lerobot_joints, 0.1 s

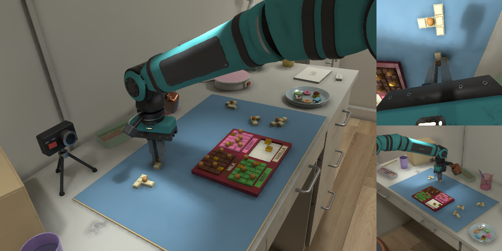R joints 2 17 97 0 65 67, 802 -26 32, 0 0 -100, 93 37 0, 10. Camera 261 430 527, 59 -64 -50, -77 -64 -9
{"j1.pos": 2.0, "j2.pos": 17.3, "j3.pos": 97.0, "j4.pos": 0.1, "j5.pos": 65.4, "j6.pos": 66.5, "grip.pos": 9}

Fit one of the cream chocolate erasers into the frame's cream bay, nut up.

{"j1.pos": 2.2, "j2.pos": 16.6, "j3.pos": 96.1, "j4.pos": 0.1, "j5.pos": 67.0, "j6.pos": 66.3, "grip.pos": 0}
